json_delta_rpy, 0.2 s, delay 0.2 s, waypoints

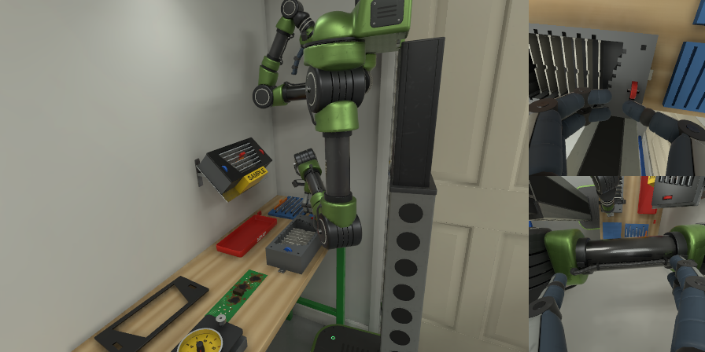R 253 -229 1514, 0 0 -100, 100 0 0, 126, tips 0 -75 146, 12 74 147, -12 74 147. L 224 -68 961, 1 13 -99, -12 -98 -13, 12, tips 0 15 129, 12 -14 131, -12 -14 130. Base. Camera -54 969 1471, 40 -86 -31, -92 -40 -7

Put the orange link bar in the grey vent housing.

{"right": {"position": {"x": 0.0, "y": -0.5, "z": -0.1}, "rotation": {"roll": -0.1, "pitch": -0.1, "yaw": 0.0}}, "left": {"position": {"x": 0.3, "y": 7.0, "z": 6.6}, "rotation": {"roll": -7.1, "pitch": 0.7, "yaw": 0.0}, "thumb": {"thumb_x": 0.0, "thumb_y": 0.2, "thumb_z": 0.1}, "index": {"index_x": 0.0, "index_y": -0.1, "index_z": -0.1}, "middle": {"middle_x": 0.0, "middle_y": 0.9, "middle_z": 0.1}}, "base": {"forward": -0.4, "left": 0.1, "turn_left": 0.0}}
